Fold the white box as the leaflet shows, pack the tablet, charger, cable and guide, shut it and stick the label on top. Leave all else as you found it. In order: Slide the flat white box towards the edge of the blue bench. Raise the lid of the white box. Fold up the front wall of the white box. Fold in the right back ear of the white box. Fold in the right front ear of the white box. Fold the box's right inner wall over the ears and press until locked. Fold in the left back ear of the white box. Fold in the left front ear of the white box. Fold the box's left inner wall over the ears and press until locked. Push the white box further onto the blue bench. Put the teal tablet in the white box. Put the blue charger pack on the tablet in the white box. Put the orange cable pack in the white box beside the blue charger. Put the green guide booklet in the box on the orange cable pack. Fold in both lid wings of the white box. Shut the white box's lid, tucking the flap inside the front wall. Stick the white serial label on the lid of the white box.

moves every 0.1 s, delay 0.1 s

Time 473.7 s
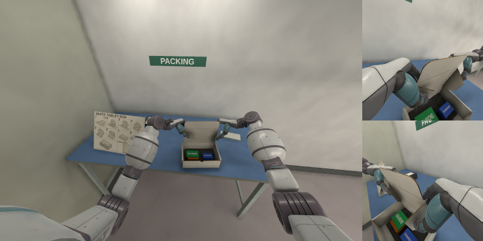C536 R558649407441578478459495591059t523518653i530598654m506598655e594625287 L511646407566573483468507406021t521465653i530423654m506424654e426654297 E517536

R499509483511499500500 L501506480516500500500
R500512482511500500500t499500500 L501509478517500500500
R500512483512500501500 L501510479517500500500
R500514485512500501500 L501512480517500500500
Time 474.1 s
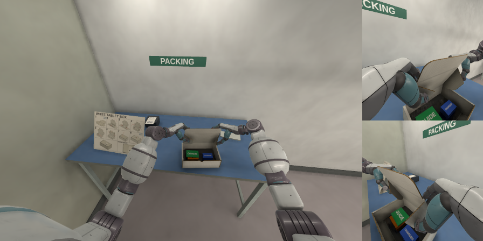C536 R557653401442580490457480588059t522518653i530598654m506598655e595635277 L511649400566575500468528410022t521465653i530421654m506424654e423660284 E517536

R500515486512500501500 L501514481517500500500
R500516487511500500500 L500515482517500500500
R500516489511500500500 L500516484515500500500e493507467
R500512493508501501500 L500513489512500500500e495505476
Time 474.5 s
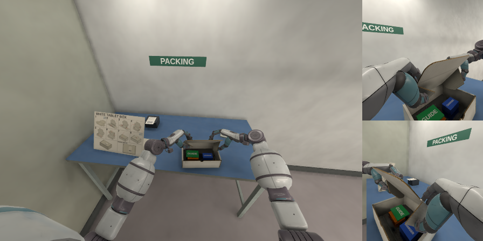C536 R557659396442581504457465583060t522518653i530598654m506598655e594644265 L511654393566573519468550420022t521465653i530421654m506423654e419665268 E517536

R500508496505501501500 L500509493508500500500
R500505498503500500500 L500506497
hold
L500502500500500500500
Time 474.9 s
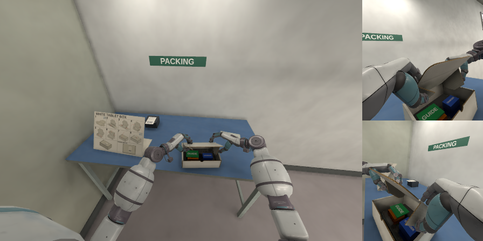C536 R557662394441580510458459581060t521518653i530598654m506598655e592648260 L511656390566571526468558425023t521465653i530421654m506423654e417666261 E517536

Rt500499500
hold
R504498501
R510496500t501500500
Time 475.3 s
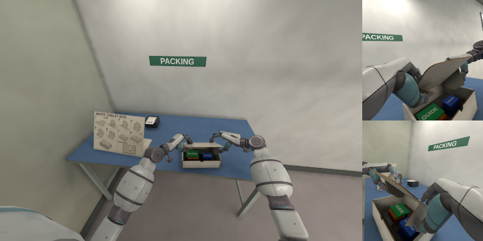C536 R557662394441580510458459581061t521517653i530598654m506598655e592648260 L511657390566570527468558425023t521465653i530421654m506423654e417666260 E517536

R520492499
R526487498499501500500i500499500m500498499
R525479495498505500500i500495500m500495499
R519471492498509499500m500495500
